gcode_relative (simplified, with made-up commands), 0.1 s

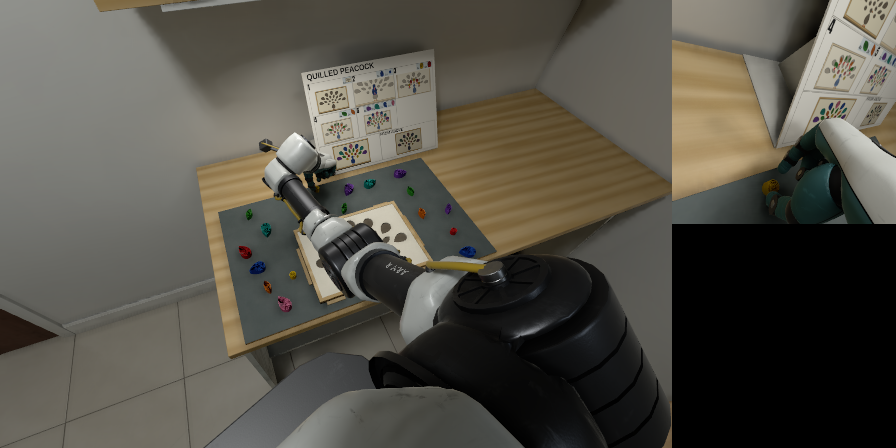R 586 -435 41, 0 0 -100, 43 -90 0, 11, tips 15 28 124, 15 65 125, 6 43 74, -9 40 66, -22 39 59. Base. Head -40 52. Camera 57 -53 700, 45 -40 -80, -65 -76 1

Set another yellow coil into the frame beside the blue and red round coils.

G91 G1 X0.0 Y0.0 Z0.0 A0.0 B0.0 C0.0 S11.1
